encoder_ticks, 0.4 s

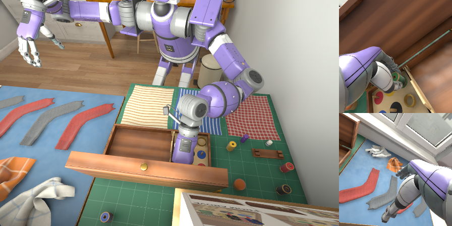R joints 129 69 -54 114 -99 98 -139, 497 -295 1038, 0 0 -100, 100 0 0, 96, tips 15 -12 123, 21 106 124, 4 106 125, -13 107 122. L joints 96 51 -54 98 46 -79 49, 630 264 818, 0 -2 -100, -98 -18 0, 19, tips 15 -29 124, 24 -61 125, 8 -64 125, -10 -43 56. Torso joints 273. Base. Camera 818 304 1379, -55 -21 -81, -36 93 0
3515,2833,1429,3346,919,3161,464,96,15,-12,123,21,106,124,4,106,125,-13,107,122,3145,2626,1435,3162,2572,1150,2604,19,15,-29,124,24,-61,125,8,-64,125,-10,-43,56,273,0,0,2048

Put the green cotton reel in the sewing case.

3515,2833,1429,3346,919,3161,464,96,15,-12,123,21,106,124,4,106,125,-13,107,122,3145,2626,1435,3162,2572,1150,2604,19,15,-28,124,24,-63,125,7,-65,125,-10,-42,56,273,0,0,2048
